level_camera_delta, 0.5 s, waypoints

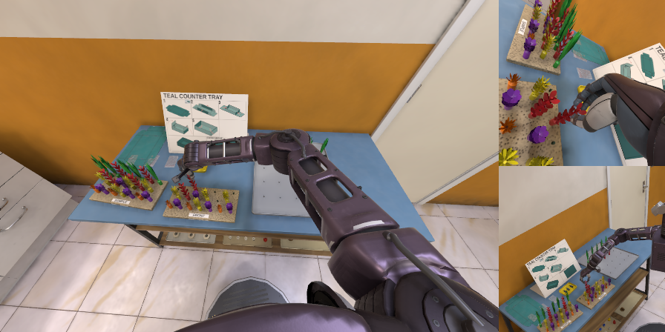R -231 520 385, 0 100 0, -73 0 69, 12, tips 12 27 104, 20 52 105, 5 52 105, -8 36 47, -18 35 43. Base. Head -12 50. Camera 646, 0 77 64, 100 0 0

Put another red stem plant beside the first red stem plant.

R500501500500500500507t500496500i500505500m500504500r500500500l501499501 B500500500
